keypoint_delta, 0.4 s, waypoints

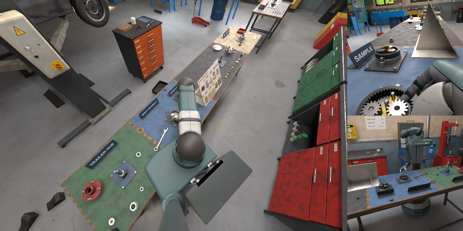R 32 936 552, -51 69 51, 69 -3 73, 16, tips 15 24 124, 15 65 125, 7 45 63. Base. Camera 1850, 0 86 52, 100 0 0

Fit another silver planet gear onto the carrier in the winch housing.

R501502500510499511490500489t501515496i502484495m500500500 B500500500
